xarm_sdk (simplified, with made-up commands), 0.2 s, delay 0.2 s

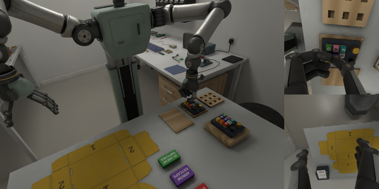R 420 -526 261, 0 0 -100, 0 100 0, 126, tips 0 -75 145, 23 74 147, 0 74 147, -23 74 147. L 456 179 43, 0 -1 -100, 100 2 0, 0, tips 0 -8 138, 23 -11 108, 0 -11 108, -23 -11 108. Base. Camera 998 -339 603, -76 33 -56, 46 88 -10
right.set_servo_cartesian([420.5, -525.5, 261.2, 179.9, 0.0, -180.0])
right.set_gripper_position(850)
right.move_thumb(0.0, -75.3, 145.1)
right.move_index(23.0, 73.6, 146.7)
right.move_middle(0.0, 73.6, 146.7)
right.move_ring(-23.0, 73.6, 146.7)
left.set_servo_cartesian([456.2, 179.5, 43.4, 179.9, 0.3, 90.9])
left.set_gripper_position(0)
left.move_thumb(0.0, -7.7, 138.0)
left.move_index(23.0, -11.2, 108.0)
left.move_middle(0.0, -11.4, 108.4)
left.move_ring(-23.0, -11.1, 108.3)
base.move(0.0, 0.0, 0.0)

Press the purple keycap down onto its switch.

right.set_servo_cartesian([420.1, -525.1, 262.6, 180.0, 0.0, -179.9])
left.set_servo_cartesian([451.3, 162.2, 51.4, 179.8, 0.2, 91.0])
left.move_thumb(0.0, 1.7, 145.8)
left.move_index(23.0, -11.4, 108.7)
left.move_middle(0.0, -11.6, 107.9)
left.move_ring(-23.0, -11.2, 108.2)
base.move(-0.3, -0.1, 0.0)
